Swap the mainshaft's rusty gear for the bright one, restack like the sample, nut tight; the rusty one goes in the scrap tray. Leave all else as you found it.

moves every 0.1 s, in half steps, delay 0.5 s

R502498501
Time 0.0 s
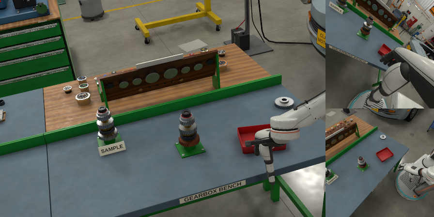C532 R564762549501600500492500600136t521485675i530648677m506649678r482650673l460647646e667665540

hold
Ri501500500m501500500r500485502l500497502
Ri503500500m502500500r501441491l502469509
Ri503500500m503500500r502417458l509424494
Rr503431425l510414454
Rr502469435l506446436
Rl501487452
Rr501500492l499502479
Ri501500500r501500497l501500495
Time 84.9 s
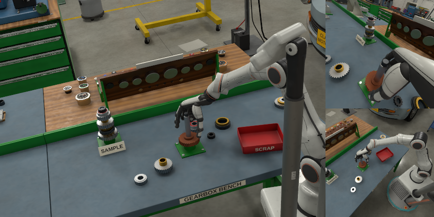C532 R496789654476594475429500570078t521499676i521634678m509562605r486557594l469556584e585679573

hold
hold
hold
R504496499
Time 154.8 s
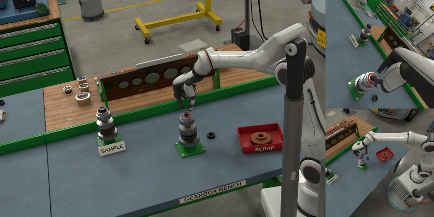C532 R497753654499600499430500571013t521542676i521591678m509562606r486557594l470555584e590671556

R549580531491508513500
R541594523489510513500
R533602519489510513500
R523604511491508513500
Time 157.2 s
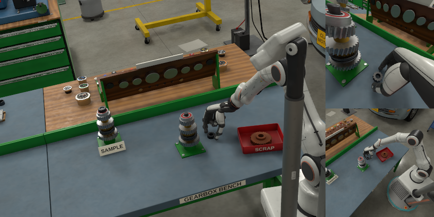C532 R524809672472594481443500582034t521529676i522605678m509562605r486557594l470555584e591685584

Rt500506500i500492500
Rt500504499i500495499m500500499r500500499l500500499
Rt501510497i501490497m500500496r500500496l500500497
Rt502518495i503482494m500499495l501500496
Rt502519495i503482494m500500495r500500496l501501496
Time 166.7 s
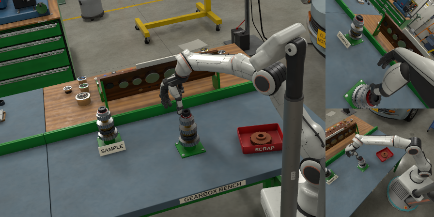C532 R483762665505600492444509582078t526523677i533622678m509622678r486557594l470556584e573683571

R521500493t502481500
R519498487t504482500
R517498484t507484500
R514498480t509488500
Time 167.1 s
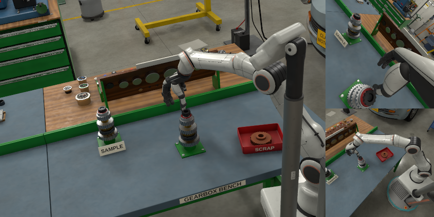C532 R486762669505600493443509582077t516524676i533622678m509622678r486557594l470556584e574683572

R509498479t512493500
R505498478t513498501
R501498479t512502501
R497496480t511506501
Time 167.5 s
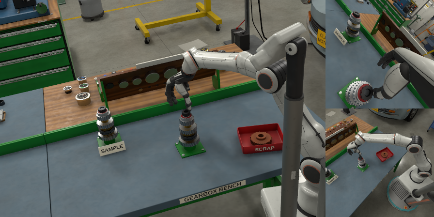C532 R490762669505600493442509581090t511511676i533622678m509622678r486557594l470556584e577681571

R493498481t509509501
R489498482t508511501
R488496484t507513501
R485496489t505515501
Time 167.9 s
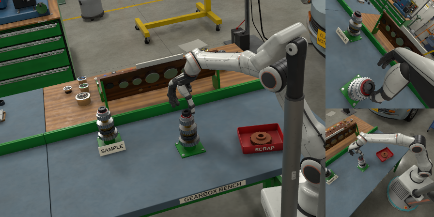C532 R492762665505600493442509581101t517499675i533622678m509622678r486557594l470556584e579679568

R485496496t502516500
R485496499t500516500
R487496505t497516500
R486496510t495514500
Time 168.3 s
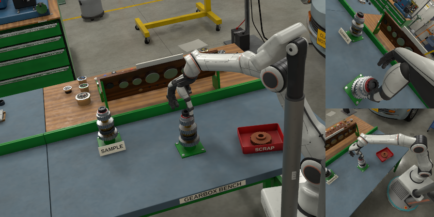C532 R491762662505600493442509581101t523499676i533622678m509622678r486557594l470556584e579678566

R489498513t493513500
R494498516t491509500
R498498517t489506500
R500498518t489501500
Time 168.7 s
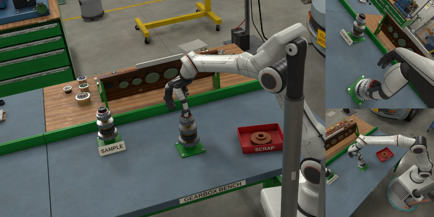C532 R487762660506600492443509581094t529506676i533622678m509622678r486557594l470556584e577679566

R505498519t487500500
R511498520t486499499
R515498519t485495499
R519498518t485491499
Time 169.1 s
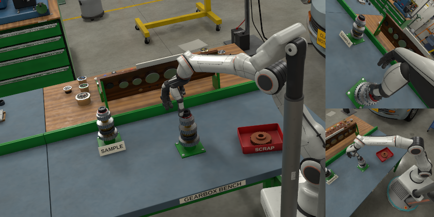C532 R484762662505600492443509582082t529519677i533622678m509622678r486557594l470556584e575681568

R521498511t489486499
R524500504t492484499
R523500501t496482499
R522500497t499480500
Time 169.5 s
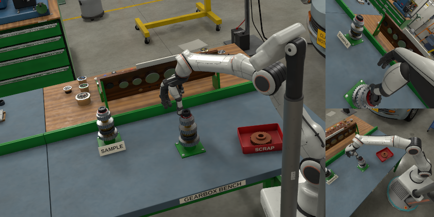C532 R483762665505600492444509582079t527522677i533622678m509622678r486557594l470556584e573683571

R521498493t502482500
R519498487t505485500
R517498484t508490500
R512498483t510494500
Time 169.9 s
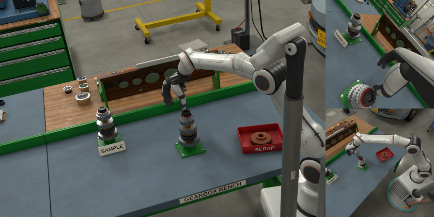C532 R486762669505600493443509582078t513523676i533622678m509622678r486557594l470556584e574683572

R509498485t513497501
Rt513500501
Rt513503501
Rt513506501
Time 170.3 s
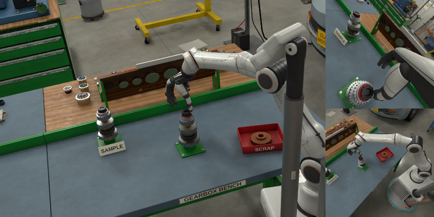C532 R490762669505600493442509581094t509506675i533622678m509622678r486557594l470556584e577681571

Rt513508501
Rt513510501
Rt513512501
R498496490t514513501
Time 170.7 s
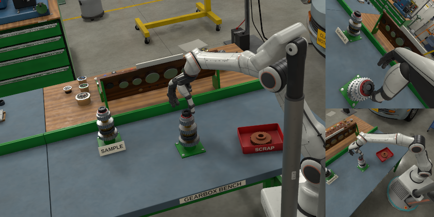C532 R492763667505600493442509581100t515500676i533622678m509622678r486557594l470556584e578680569

R498496484t514514501
R495498481t515515501
R492498477t515514501
R487498479t516514500
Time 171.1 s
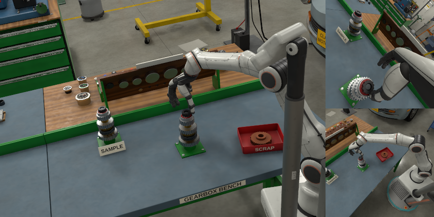C532 R492763667506600493442509581099t518502676i533622678m509622678r486557594l470556584e578680569

R483498480
R482498484t515517500
R481496490t510521500
R483496498t504520500
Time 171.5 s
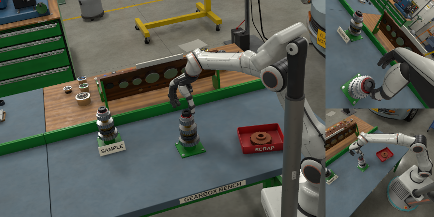C532 R493763665506600493441509580094t518507676i533622678m509622678r486557594l470556584e579679568

R486496501t501515500
R489498505t498509500
R489498505t495504500
R489498507t492499501
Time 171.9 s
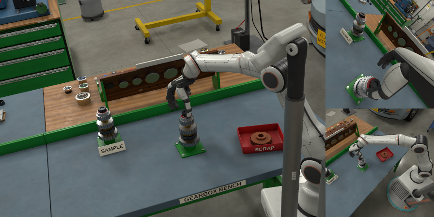C532 R490763660505600493442509581094t534507676i533622678m509622678r486557594l470556584e579678566

R490498509t491497501
R493498512t488495500
R497498515t487496500
R502498516t485496499
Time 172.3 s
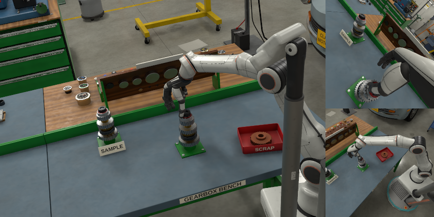C532 R486763661505600493443509582079t537522676i533622678m509622678r486557594l470556584e577679567

R506498517t485496499
R513496518t483496499
R517496520t482497498
R521496520t480496498
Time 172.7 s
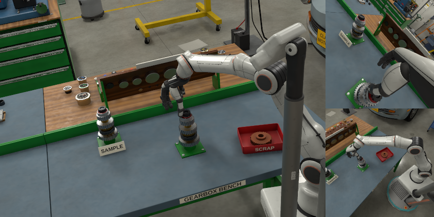C532 R483763663505600492443509582084t530517677i533622678m509622678r486557594l470556584e575681569

R527498516t478494498
R529498507t481487498
R525500500t489483499
R519498495t494483499
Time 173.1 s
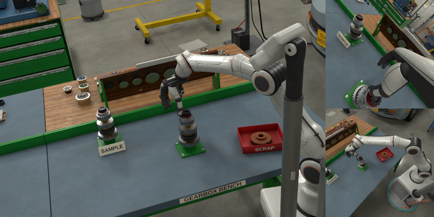C532 R483763665505600492445509583086t530515677i533622678m509622678r486557594l470556584e573683570

R519498493t499488500
R518498491t503494500
R516498488t512499501
R513498486t514505502
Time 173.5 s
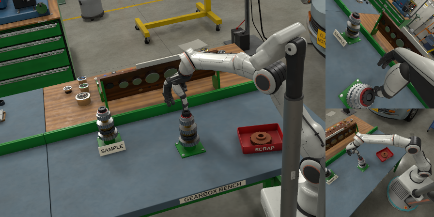C532 R487763669505600493444509582083t508518675i533622678m509622678r486557594l470556584e574683572

R510496483t512507502
R505498480t513506501
R501498479t513504501
R497500478t515503501
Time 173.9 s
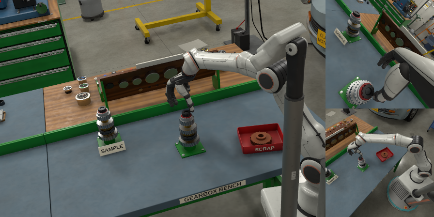C532 R490763668505600493443509582097t507504675i533622678m509622678r486557594l470556584e577681570

R490498478t516503501
R487498479t517504501
R484498483t517508501
R481496488t513512501
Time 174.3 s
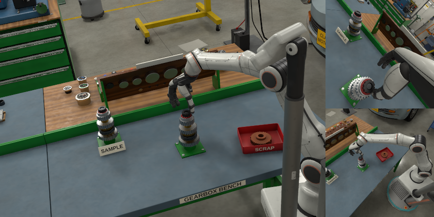C532 R493763665505600493442509581091t513510676i533622678m509622678r486557594l470556584e579679568

R482496494t506514501
R487498497t502514500
Rt500512500
Rt498510500
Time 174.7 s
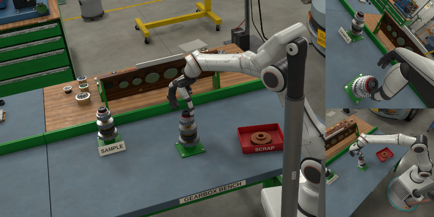C532 R491763661505600493442509581098t523503676i533622678m509622678r486557594l470556584e579678566

Rt496508500
Rt494507500
R504494491505500503500t492507500
R507490469513498509500t490506500
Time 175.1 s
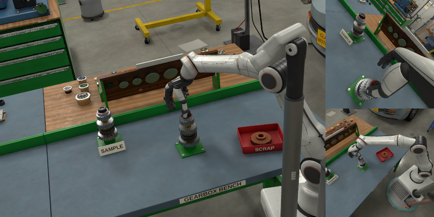C532 R488763660505600493443509582090t533511677i533622678m509622678r486557594l470556584e578678566

R512488456515490511500t490501500i500494500m500494500
R520492456508474506500t493496500i500489500m500489500
R525496467502464501500t497495500i500488500m500488500
R530500480500462500500t499500500i500501500m500499500
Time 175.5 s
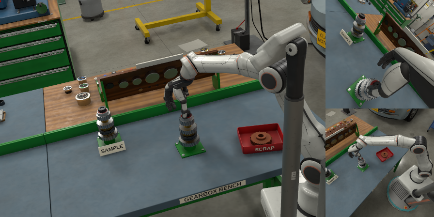C532 R488763660505600493443509582089t533512677i533622678m509622678r486557594l470556584e578678566

R531498492498462500500t500514499i500498500m500498499r500500498l500500499
R529498499498460500500t500501500i500497500m500498500r500500499l500500501
R518498508498460500500t500503500i500495500m500495500
R506498515498460499500t500504500i500495500m500496501r500500501l500500501
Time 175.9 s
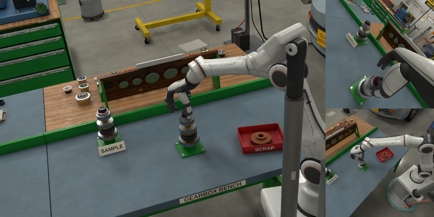C532 R490762652500600501433500575079t522514677i534614678m509614678r486557594l470556584e585673558

R498498517498454499500t500505500m500497500
R498500509498444500500t500505500
R502498500498438500500t500504500i500498500m500497500l501500499
R503498497498432500500t501518497i499491499m500491498r500501497l501501497
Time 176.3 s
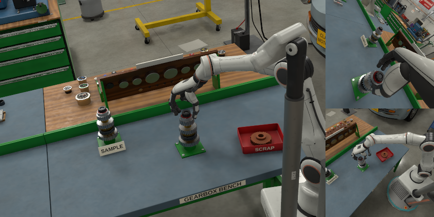C532 R496762651500600501415499552070t521519677i533610678m509610677r486557593l470555584e589671558

R501498498498426500500t500502500i501500500m500501500r499500500l501500500
R502500500496422501500i500502500m500503500r500500501l500500501
R504498499496446499500m500505501
R504500499498478499500i500502500
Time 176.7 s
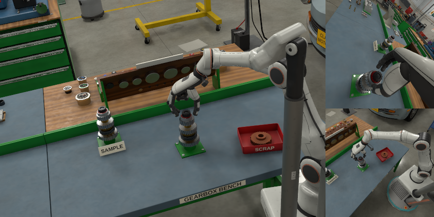C532 R495762653501600501401500517061t522524677i533606678m509606678r486557594l469555585e586676566

hold
Rt500503500i500499500m500499500
Rt500509500i500493500m500493500
Rt500513500i500488500m500488500
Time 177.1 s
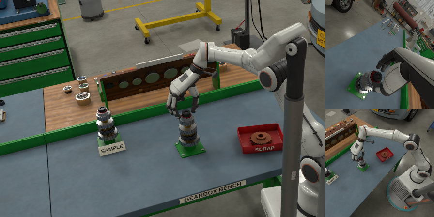C532 R495762653499600501407500464056t522528677i534605678m509605677r486557594l470556585e580686580

Rt500512500i500488500m500488500
Rt500511500i500488500m500488500
Rt500506498i500499499m500498499r500500499l500500499
Rt502520494i499496498m500492496r500500496l501500496
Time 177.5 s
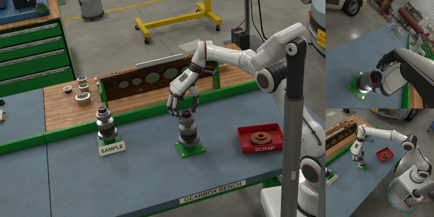C532 R495762653500600501408500460056t522528677i534605678m509605678r486557594l470556585e578689583

Rt503535487i498490495m499485492
Rt504540485i498485495m499480491r500500496l501501496
Rt504541485i498483495m499476491r500500496l501501496
Rt504540485i497481495m500485495r500500496
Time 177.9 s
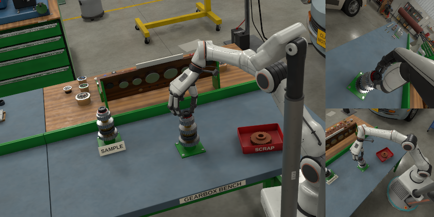C532 R495761653500600500408500460035t521537678i534591678m509596679r486557594l470556585e578689583

Ri497481494r500501496l500501497
R499498496500500500500t504541484i497482494r500501496l500501497
R499498496500502500500
R499498496500516500500r499501496l500501497
